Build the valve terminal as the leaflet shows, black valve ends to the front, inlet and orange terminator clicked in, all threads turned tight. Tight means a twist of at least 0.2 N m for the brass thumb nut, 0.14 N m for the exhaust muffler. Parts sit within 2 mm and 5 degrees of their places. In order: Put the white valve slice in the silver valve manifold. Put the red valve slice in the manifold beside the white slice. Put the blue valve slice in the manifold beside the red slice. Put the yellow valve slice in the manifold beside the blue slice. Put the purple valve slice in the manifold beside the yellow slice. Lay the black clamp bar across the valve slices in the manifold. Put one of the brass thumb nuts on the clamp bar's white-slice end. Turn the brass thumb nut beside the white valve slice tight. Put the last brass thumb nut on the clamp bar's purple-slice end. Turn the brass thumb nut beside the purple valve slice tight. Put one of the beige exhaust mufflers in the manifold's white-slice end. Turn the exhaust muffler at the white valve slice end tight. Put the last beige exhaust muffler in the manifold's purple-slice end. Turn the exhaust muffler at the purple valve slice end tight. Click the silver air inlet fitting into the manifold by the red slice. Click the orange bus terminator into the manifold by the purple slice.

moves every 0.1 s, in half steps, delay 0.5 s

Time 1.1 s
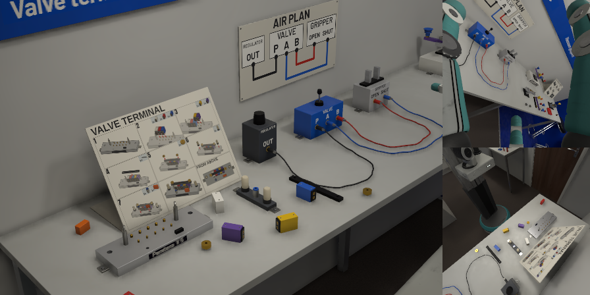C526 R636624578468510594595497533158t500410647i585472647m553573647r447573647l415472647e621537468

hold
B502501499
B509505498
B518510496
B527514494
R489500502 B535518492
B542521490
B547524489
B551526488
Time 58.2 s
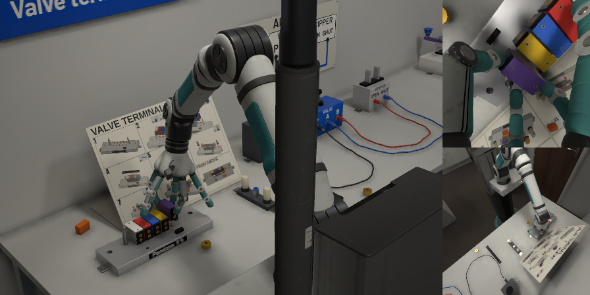C526 R459709594485598484450507587048t500467646i589471645m521530647r485521644l401468640e505588531

R497508497m494489496
R499510498
R500510498
R502508499
R502508499
R502510499
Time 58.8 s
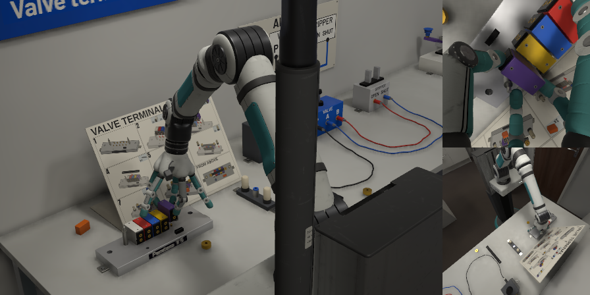C526 R458710594484597484451507587048t500467646i589471645m521530647r485521644l401468640e505589531

R500510498
R500506498
hold
hold
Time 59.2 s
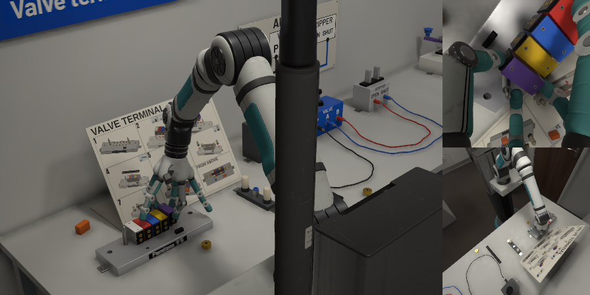C526 R458713594484597484451507587048t500467646i589471645m521530647r485521644l401468640e504590532

Rt500505498m496492497l499500500
Rt500502499m499497499
Rt500499500m500501500
Rr499501500
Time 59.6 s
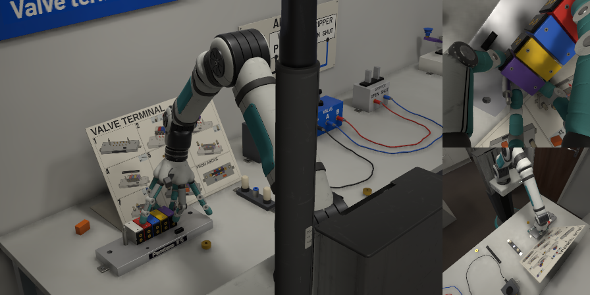C526 R457715594484597484451507587048t500467646i589471645m521530647r485521644l401468640e504591533

Rt500499500m501501500l501500501
Rt500499500r499502500l500500501
Rt500496500m503502500r498503500l501500501
Rt500495500i509497495m503503500r494508501l495498497
Ri516495491r494509502l494498496
Ri516495491m501501500r495508502l490497492
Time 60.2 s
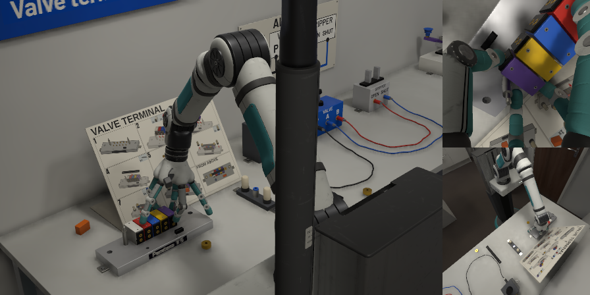C526 R457715594484597484451507587050t500465646i589471645m521532647r484521644l400468640e504591533

R502494500i514495490m500499500r497505502
R502486500i509497492r498503501l494498494
R504472499i504498496l495498495
R508460500500498500500i504498496
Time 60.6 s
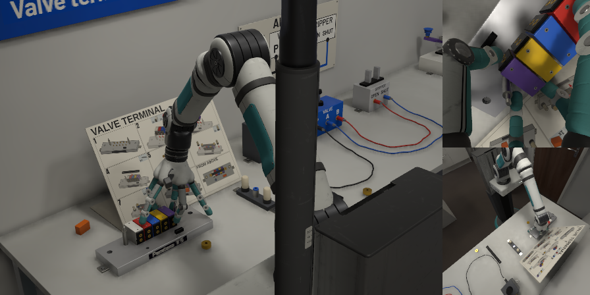C526 R457715594484597484451507587059t500461646i593470643m524534647r481526644l399467639e504591533

R534458513510486501500
R566464525525470500500i505498495m499499499
R589472533537458499500t500504500m497496499r502497500
R600480536547450495500t500507500i504499496m495493500r504494500
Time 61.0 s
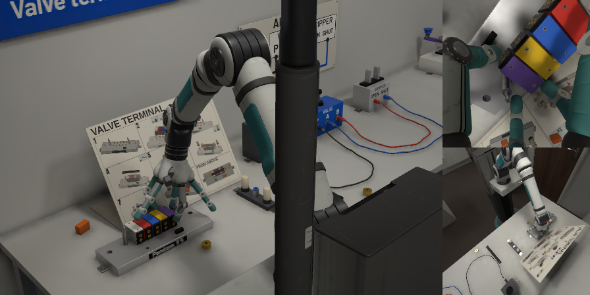C526 R457713594484597484451507587065t500460646i608465634m524534647r477532646l391465633e504590532

R604486539550448490500t500510500m494491500r506491500
R604490539547446485500t500511500m494491500r506491500
R604494539540446481500t500502499m499498499r501498499
R605498542533446477500t500500501m499500500r500499500
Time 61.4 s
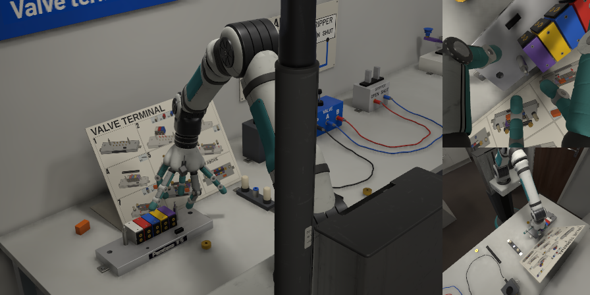C526 R470705599486599497435493575064t500460646i609464633m523532646r477533646l388463629e511582526

R606500544521446474500t500501500m499498500r501498500
R608502544511446474500t500504501m498497501r502497501
R608504546498446475500t500504500m498497500r503497500
R608506546488448474500t500504499i503499497m498498499r502498499
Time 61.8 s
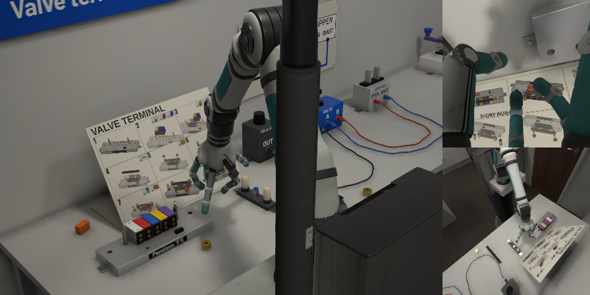C526 R492703609490596526410480538042t500472646i609465633m517523646r483524646l388463629e520575519

R608510546481448479500t500501500i505498495m499499500r501499500
R606514546475448483500i504499496
R606518546472448487500
R606522546474450489500i504499496
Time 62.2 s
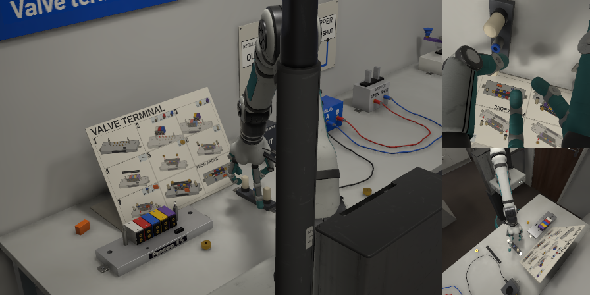C526 R513703618494594532400494501040t500473647i609465633m516522647r483523647l388463629e526576521

R597528541481458495500i504499496
R584534534486466497500
R564534525493476496500
R542530515499488498500
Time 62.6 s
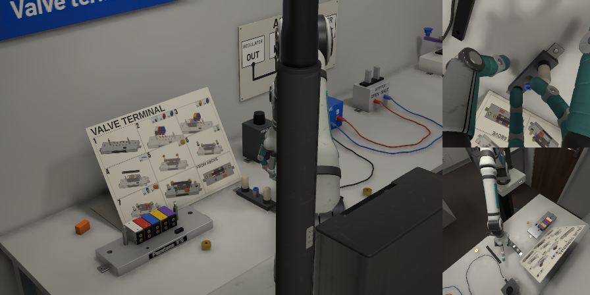C526 R536706628498599515408504461036t500474647i610464632m515521647r484522647l388463629e534584533

R523522508
R512514503
R506506500
R502500499500498500500
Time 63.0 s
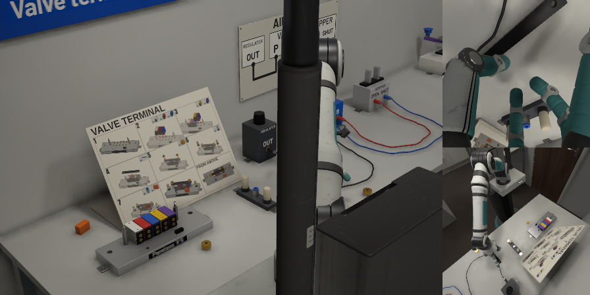C526 R557713636500600500424500435036t500474647i610464632m515521647r485521647l388463629e543600546

hold
hold
hold
hold
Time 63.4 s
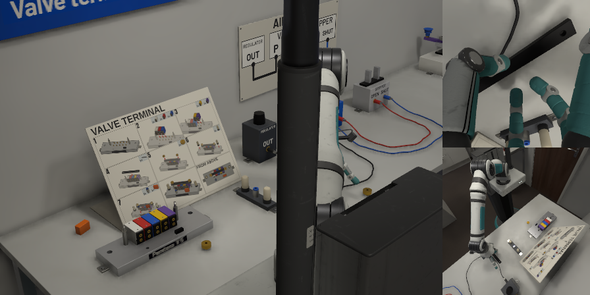C526 R561718638500600500426500433036t500474647i610464632m515521647r485521647l388463629e546606550

R497496495
hold
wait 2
R503502495502502500500t500502500i503499497m499498500r501498500
R507508489t500503499i502499498m498498499r501498499
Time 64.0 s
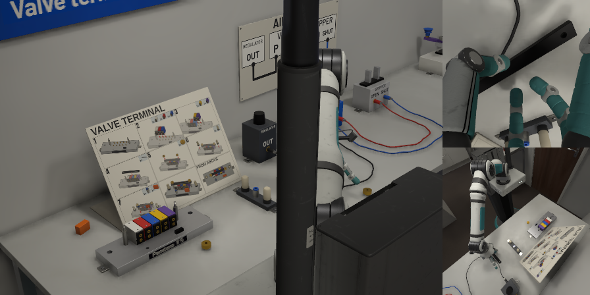C526 R562718638500600500426500432036t500474647i610464632m515521647r485521647l388463629e546606550

R510514486t500508496i500500499m496494497r504494497l503502503
R510520486t500501500i503499497m499499500r501499500l499500500
R507522489t500504499i502499498m498497499r502497499l501501501
R504522493t500505498i500499500m497496498r503496498l505502505
R501518496t500498501i504499496m501501501r499501501l499500499
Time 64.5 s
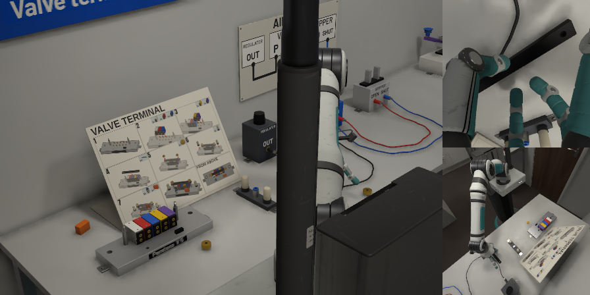C526 R561718638500600500426500433036t500474647i610464632m515521647r485521647l388463629e546606550

R498512500l498499498
R493504504
R490500508i503499498l496499496
R489498510
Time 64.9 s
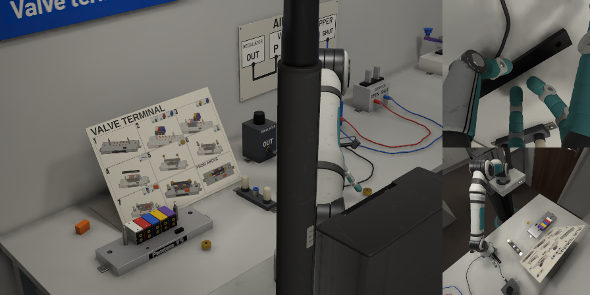C526 R564723636500600500426500433028t500479646i609465633m513518646r487518646l388464630e547606550

R489498510i503499497
R493498504
Rm500501500
hold
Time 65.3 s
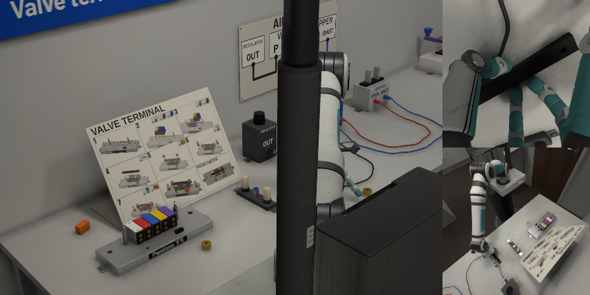C526 R563726636500600500426500433029t500477646i610465632m513518646r486518646l390464632e547608551

R500498498t500503500m498498500r502498500l498499498
Rt500505500m497496500r503496500
hold
Rt500505500m497496500r503496500
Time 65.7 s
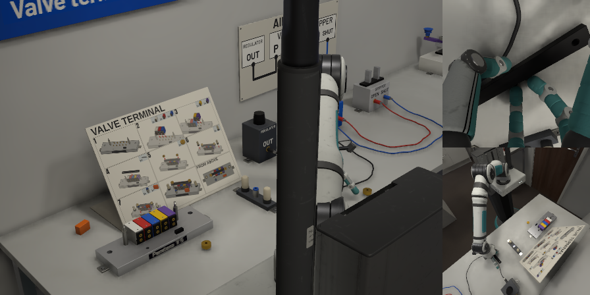C526 R561726639500600500426500433030t500477647i612464630m514518647r486519646l389464631e546610552

Rt500505500m497496500r503496500
Rt500501499m499499499r501499499
Rt500508495i497501502m496494496r505494496l501500500
Rt500516490i494502505m492488491r509488491l503501503
Rt500521487i494502505m489485489r510485489l506502505
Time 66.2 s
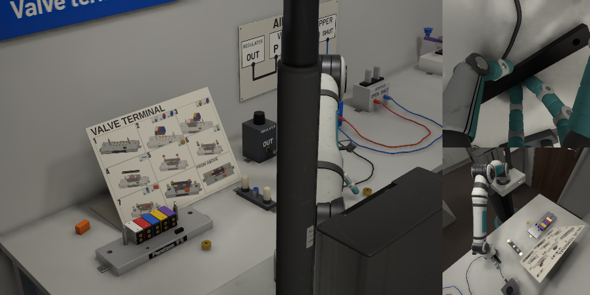C526 R561726639500600500426500433022t500481647i613464629m511516647r488516647l389464631e546610552

Ri494502505m490485490l506502505
Ri494502505r508485491l506502505
Ri494502505m493485491l506502504
Ri494502504r507485491l504501503
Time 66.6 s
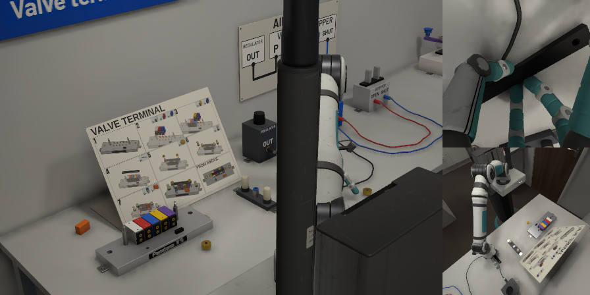C526 R561726639500600500426500433018t500483646i610465631m510514646r491514646l391465633e546610552

Ri494502504
Ri493502504
Ri493502504r506485491
Ri493502504
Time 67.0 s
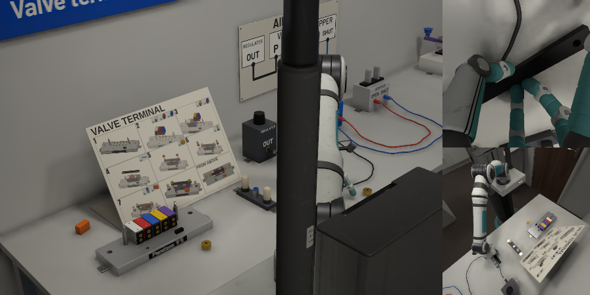C526 R561726639500600500426500433016t500483646i604466636m508514645r492514645l397467638e546610552

hold
Ri496501502m494485491
R500494498
R500488498
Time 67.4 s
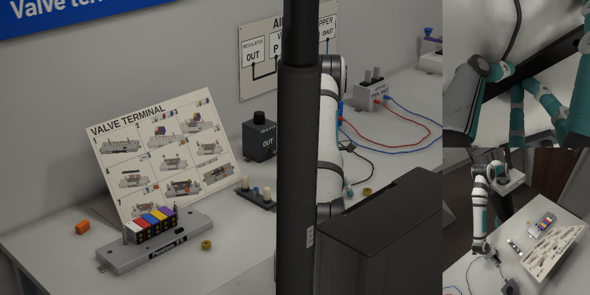C526 R561726639500600500426500433016t500483646i596469642m508514645r492514645l400468640e546610552

R499472496
R495450495500502500500
R476428488502508500500i499500500m495484491r505484491
R451412475506516500500
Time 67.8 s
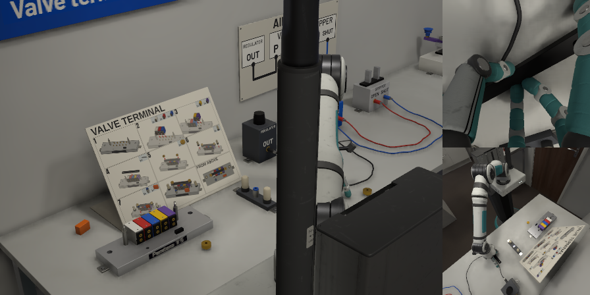C526 R561726639500600500426500433016t500483646i591471645m508514645r492513645l400468640e546610552

R428412461513526499500
R409424452520534501500
R398442447523538506500
R392456445524540510500
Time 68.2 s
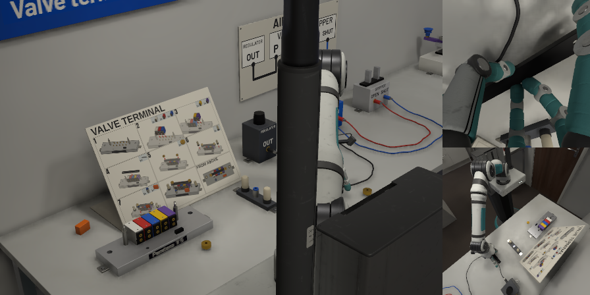C526 R560719638500600501425500434016t500483646i590471645m508513645r492513645l400468640e546607551

R390466445523542514500
R391472443520544518500
R391478443515544520500t500520487m496484491r504484491
R388482444509542523500
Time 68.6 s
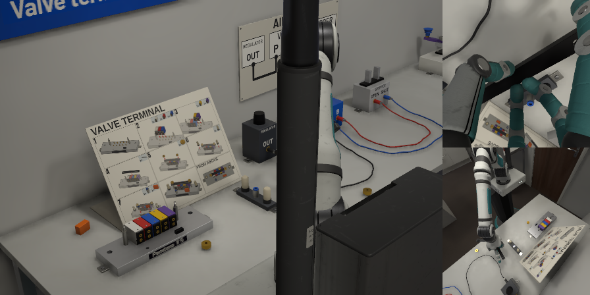C526 R543702630501599513413507452016t500483646i589471645m509513645r491513645l400467640e538589537

R388486446502542525500
R388490446494544523500
R388494446484544521500
R388498446477542517500
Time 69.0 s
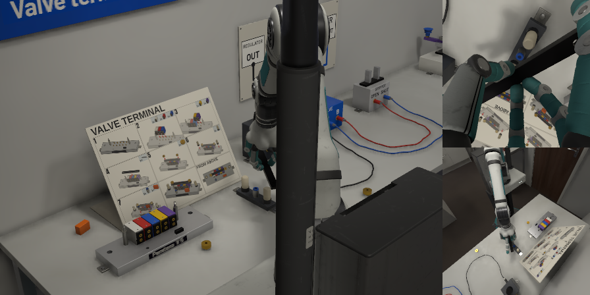C526 R519695619497595530401502484016t500483646i589471645m509513645r491513645l400467640e530575520

R387500448474544512500
R387504448471544507500r503483491
R387508448470544503500
R389512451472544497500
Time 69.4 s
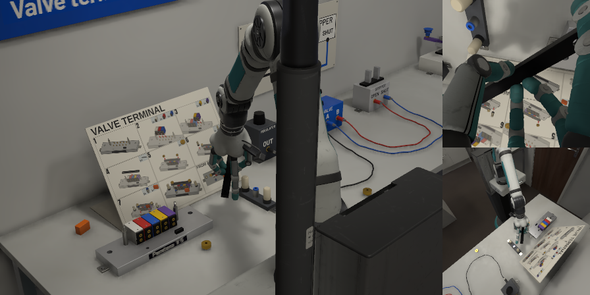C526 R494692607492595531402486517016t500483646i589471645m509513645r491513645l400467640e523571511

R398516455475540494500m497484492
R413522459483532494500
R438526469491522496500
R463528482494512499500
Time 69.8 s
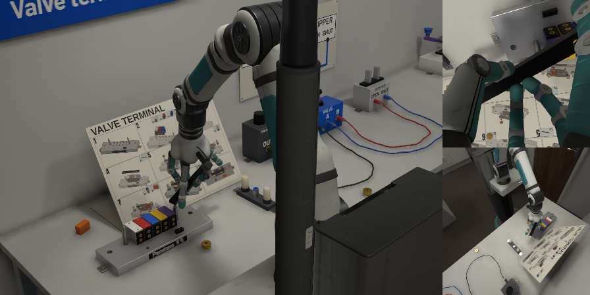C526 R469693595493599515415486551016t500483646i589471645m509513645r491513645l400467640e514573511

R486526492498506501500
R499520498
R502510499
Rm498483492r502484492
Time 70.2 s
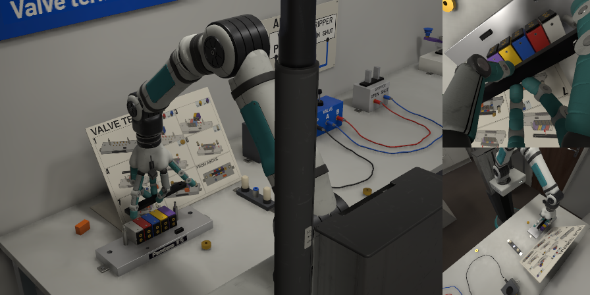C526 R447698585501600501432499573016t500483646i589471645m509513645r491513645l400467640e502579516

hold
hold
hold
R504498501
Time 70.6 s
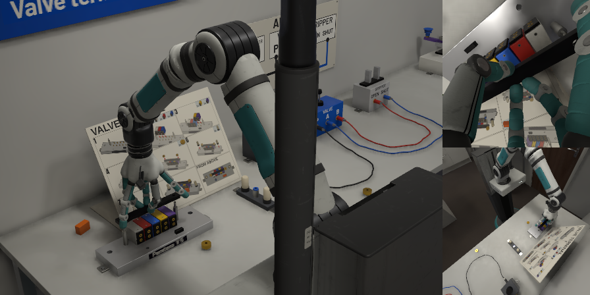C526 R444703583501600500435500576016t500483646i589471645m509513645r491513645l400467640e497583519

R506498501
R506498501
hold
hold
hold
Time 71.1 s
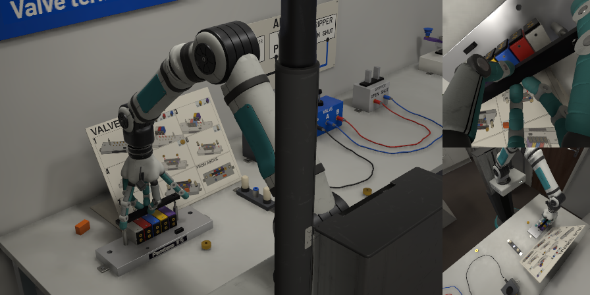C526 R444704584500600500435500576016t500483646i589471645m509513646r491513645l400467640e497583519

R502502499498498500500
R502506499496498501500
R502508499
R504508499
R504508499
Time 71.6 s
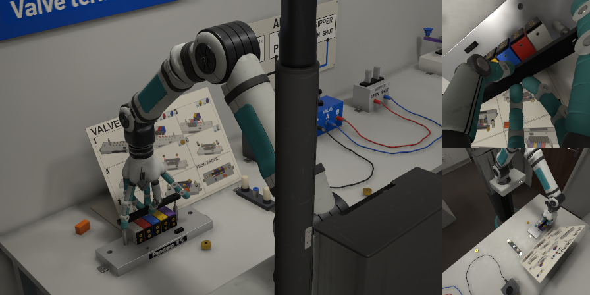C526 R444704584500600500435500576016t500483646i589471645m509513646r491513645l400467640e497583519

R502508499t500522486m499483491r501484492
R502508500
R502510499
R502510499
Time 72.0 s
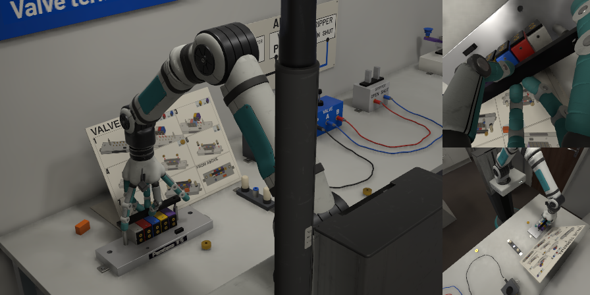C526 R444706584500600498435502576016t500483646i589471645m509513646r491513645l400467640e497584520

R502508499
R502498499
hold
hold
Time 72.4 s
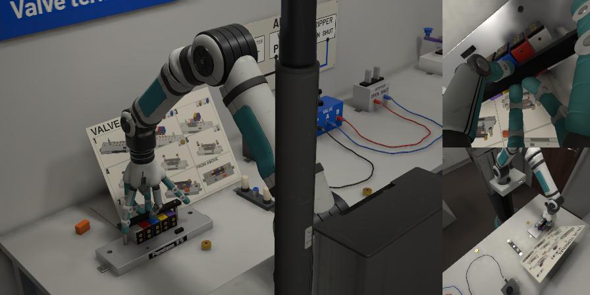C526 R444708584500600498435502576016t500483646i589471645m509513645r490513645l400467640e496585521

Rm500484493r501485493
hold
hold
hold
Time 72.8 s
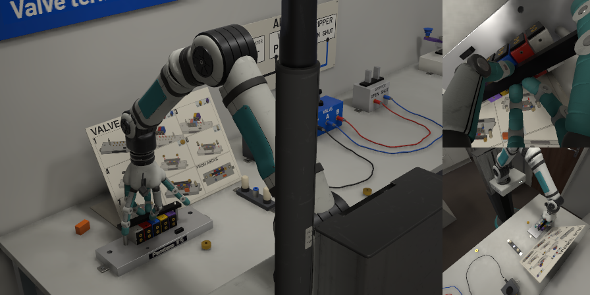C526 R444708583500600498435502576016t500483646i589471645m509513645r490512645l400467640e496585521

R502498500
hold
R504500499
R505500497
R504500499
R503500503
R506502500
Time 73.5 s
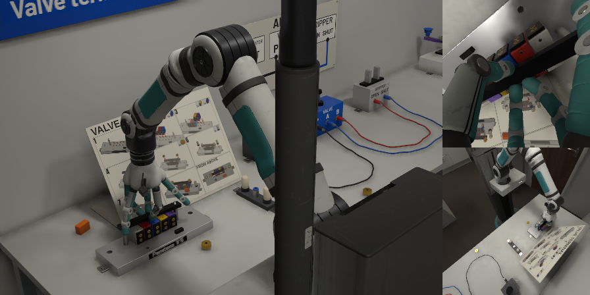C526 R444708584500600498435502576017t500483646i589471645m509513645r490513646l400467640e496585521

hold
R502498499
R499498498
R501498496
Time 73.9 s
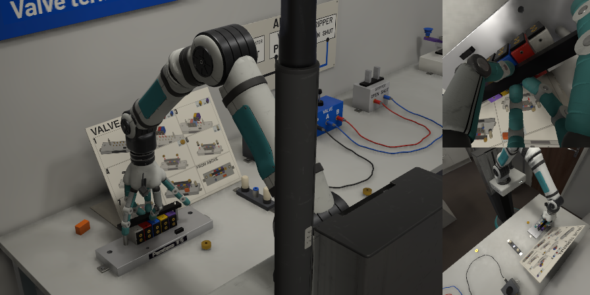C526 R444708584500600498435502576017t500483646i589471645m509513645r490513646l400467640e496585521

R503498495
R505498497
R504500499t500523485m500483492r500484493
R504502499
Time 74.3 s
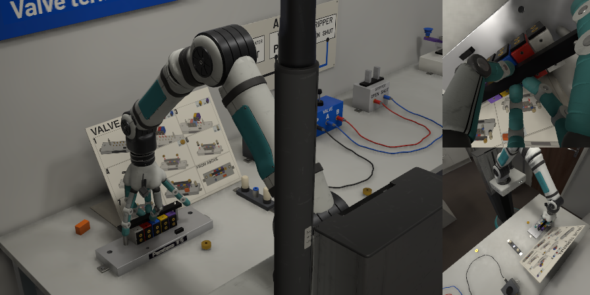C526 R444709583500600498435502576017t500483646i589471645m509513646r490513646l400467640e496585521

R504502499t500522486
hold
hold
hold
R504496499t500512494m498492497r501493497
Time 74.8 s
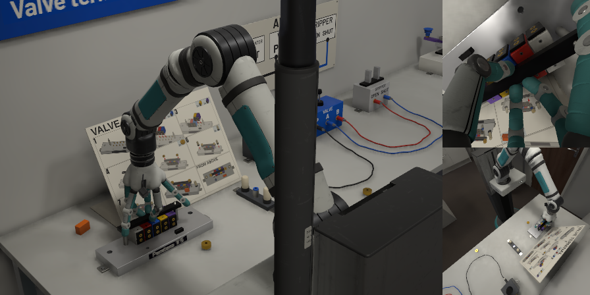C526 R444709583500600498435501576017t500483646i589471645m509513646r490513646l400467640e496585521

Rt500499500m500499500r500499500
R502496499m501500500r499500500
R502496499m501500500r499500500
Rt500500499m501500499r499500499
Rt500499499m501500499r499500499
Rt500495499i502500499m504504499r496504499l499500499
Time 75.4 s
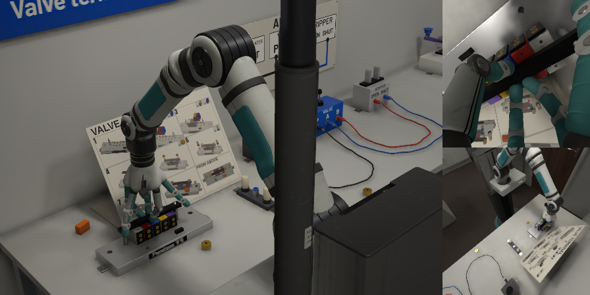C526 R444710583500600498435502576018t500483646i589471645m509514646r490513646l400467640e496585521

Rt500494500i511496494m506505500r495506500l494498495
Ri516495491m505505501r495506501l495498496
R502496500t500498501r498503501l488496490
R502492500i512496491m500501501
R504484499i509497492l492498494
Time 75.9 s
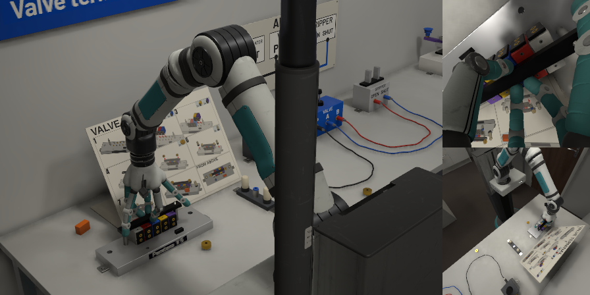C526 R444709583500600498435502576021t500481646i589471645m510515646r490515646l400467640e496585521

R509472498i507498494
R520464495503502503500t500498500m501501500r499501500l496499497
R556470483514502510500l496499496
R590482472521500514500i501500499l497499497
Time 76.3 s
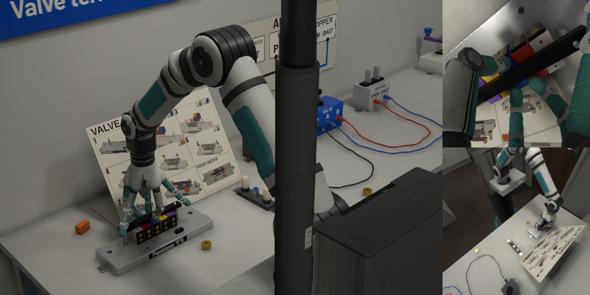C526 R444709583500600498435502576035t500475646i603466637m515520646r485521646l398467638e496585521

R610500464513500507500l497499497
R614518465499502498500
R600540472488502491500
R580554479485500488500
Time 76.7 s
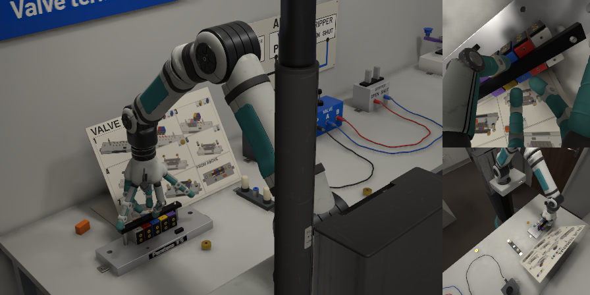C526 R446704583499600499435500576035t500475647i612464630m515521647r485521646l390465632e499582518

R553554485490500491500
R529544491495500497500
R514530493
R507516498
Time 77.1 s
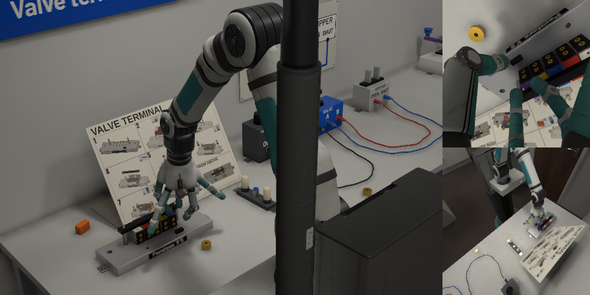C526 R468704576494600507436491576038t500473647i612464629m516522647r484522646l389464631e512572509

R504506499
hold
hold
hold
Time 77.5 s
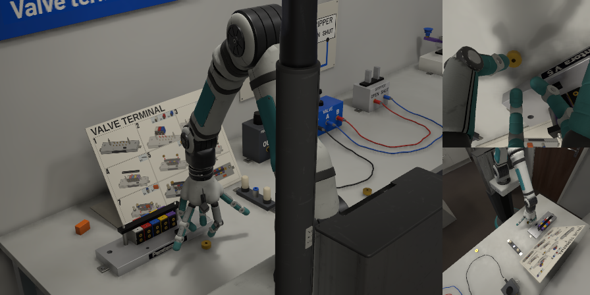C526 R480715573500600499436500576038t500473647i613464629m516522647r484522646l388464630e512575515

R500506498
R500514498502500500500
R500526500
R500532500t500502500m498498500r501499500l499499499
R502528500t500505500m496495500r503496500
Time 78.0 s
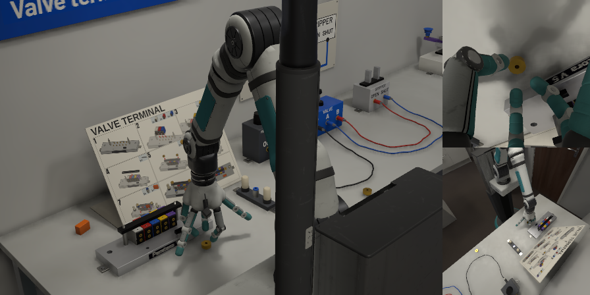C526 R481718573500600499436500576038t500473647i613464629m516522647r484522646l388464630e511576516

R502518499
R502508499t500505500m496495499r503496500
Rt500505500m496495499r503496500
Rt500505500m497495500r503496500
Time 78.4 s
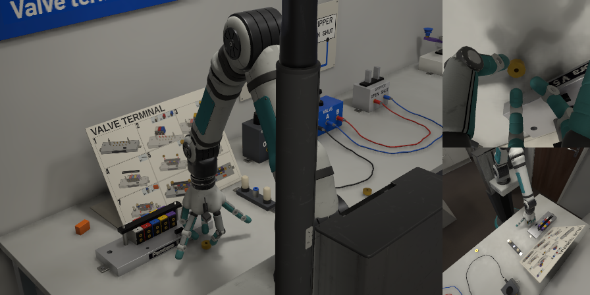C526 R481721573500600500436500576038t500473647i613464629m516522647r484522646l388464630e510577518

Rt500505500m497496500r503496500
Rt500500499m500500499r503496500
Rt500503498m498497498r501498499
Rt500507496i497501503m496494496r503496497l501501501
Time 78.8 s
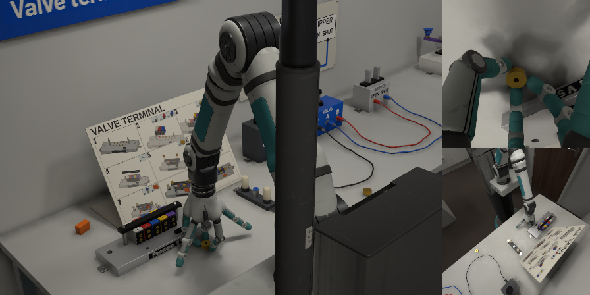C526 R481726573500600500436500576028t500478647i613464629m512517647r487518647l388463630e509580521

Rt500509496i494502505m495493496r503496496l505502505
Rm496494497l507502506
Ri494502505r504495497l506502505
Ri494502505l506502505
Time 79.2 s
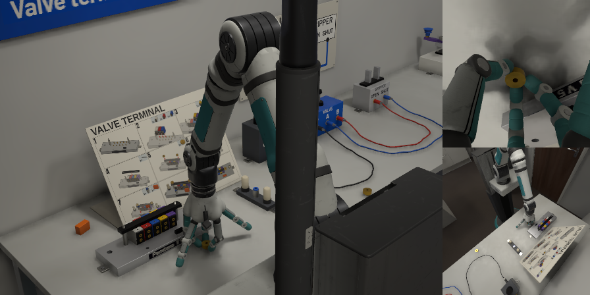C526 R481726573500600500436500576022t500481648i613464629m511515648r489515647l388463630e509579521

Rt500507497i494502505l506502505
Ri494502504l506502505
Ri494502504l504501503
R502492499i493502504
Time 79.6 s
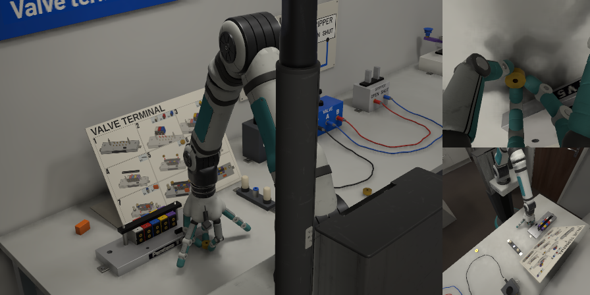C526 R481726573500600500436500576020t500482646i608465633m510514647r489515646l391465633e509580521

R502484499i493502504
R500466498500498498500i493502504
R496448499502494499500i494502503
R482426497504474501500
